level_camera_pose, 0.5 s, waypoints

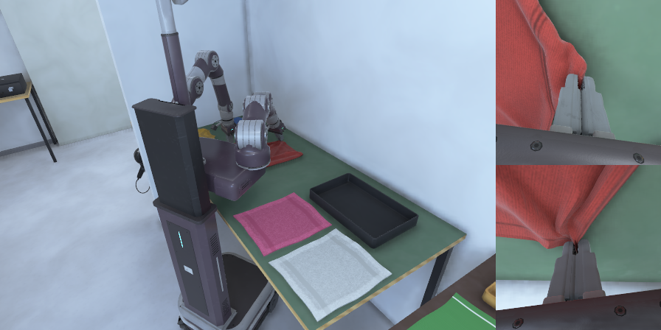R 129 820 1629, 29 89 36, -79 1 62, 3. L -157 793 1544, 1 100 1, -45 -1 89, 5. Base. Camera 1629, -4 52 85, 100 7 0
R532705657529589536421501562003 L461698636501600501455499589005 B500500500

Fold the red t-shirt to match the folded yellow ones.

R534701654529589536421501562000 L464691629501600501455499589007
